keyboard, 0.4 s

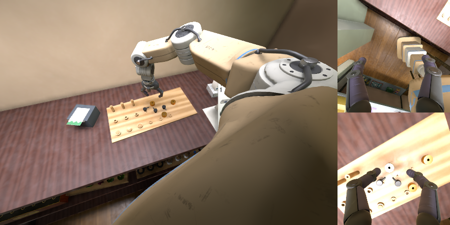R -91 570 553, 4 97 25, 99 -1 -15, 60, tips 0 -39 146, 0 38 147. L -460 188 -80, 0 100 0, 67 0 74, 126, tips 0 75 146, 0 -74 147. Base. Head -48 53. Camera 1468, 0 80 60, 100 0 0

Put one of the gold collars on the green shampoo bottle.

R> a12 f35 s4 q1
